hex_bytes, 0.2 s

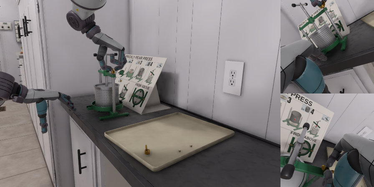R -116 121 922, 3 100 1, 97 -3 23, 2, tips 24 42 133, 27 72 136, 9 56 79. L -334 301 824, 23 93 30, -56 38 -74, 119, tips 21 14 152, 30 -130 154, 6 -130 154. Camera 338, 0 23 97, 100 0 0

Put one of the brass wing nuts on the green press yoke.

8067E97DE800800800F657FF7E88027F981E801800800810800800800800800800000800800800800800800800800800
